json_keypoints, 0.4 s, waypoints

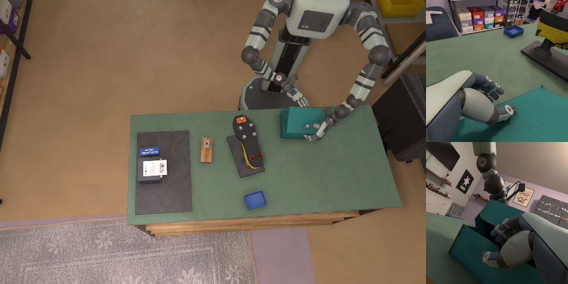R 446 51 80, 37 70 -61, 67 25 70, 29, tips 12 18 104, 18 60 106, 3 60 105, -10 60 103. L 614 56 96, -16 -74 -66, -95 -6 30, 25, tips 20 -22 104, 18 -60 106, 3 -60 105, -11 -61 102. Base. Camera 1337 -398 1492, -39 -1 -92, -14 99 5
{"right": {"points": [401.3, -32.9, 152.9, 429.2, 45.2, 62.7, 462.1, 57.5, 96.9], "thumb": [12.3, 18.4, 104.5], "index": [17.8, 60.4, 105.6], "middle": [3.0, 59.6, 105.4], "ring": [-10.5, 59.9, 102.6]}, "left": {"points": [633.3, 144.6, 174.4, 592.8, 54.5, 102.6, 636.1, 57.4, 89.0], "thumb": [19.7, -22.2, 103.9], "index": [18.1, -60.0, 105.9], "middle": [3.4, -60.5, 105.1], "ring": [-10.7, -60.6, 102.1]}, "base": [0.0, 0.0, 0.000]}

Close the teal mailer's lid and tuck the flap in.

{"right": {"points": [403.9, -33.3, 154.6, 430.8, 44.4, 63.8, 464.2, 57.0, 97.8], "thumb": [12.3, 17.7, 104.8], "index": [17.2, 60.7, 104.8], "middle": [2.9, 59.8, 105.4], "ring": [-11.5, 62.9, 102.5]}, "left": {"points": [632.1, 142.8, 166.1, 584.7, 53.4, 96.0, 636.6, 56.5, 78.5], "thumb": [0.1, -13.0, 103.9], "index": [18.1, -62.0, 104.9], "middle": [3.4, -62.5, 105.1], "ring": [-10.7, -62.7, 102.1]}}
